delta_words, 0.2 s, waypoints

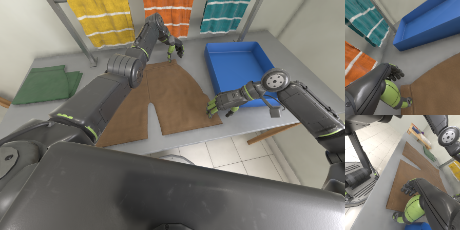R 206 460 244, 0 100 -2, -100 0 -1, 62, tips 15 8 125, 21 86 126, 4 85 125, -12 86 122, -27 82 111. L 17 458 628, 0 100 0, -82 0 -58, 62, tips 15 -9 125, 21 -85 126, 4 -85 125, -12 -86 122, -27 -88 109. Base. Head 10 62. Camera 507, 0 88 47, 100 0 0

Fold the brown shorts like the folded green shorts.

R down 1 away 1 close 8t500505500i500496500m500495500r500495500l499504498 L down 1 tipaway 0 close 8t500495500i500503500m500505500r500505500l500505500 B500500500
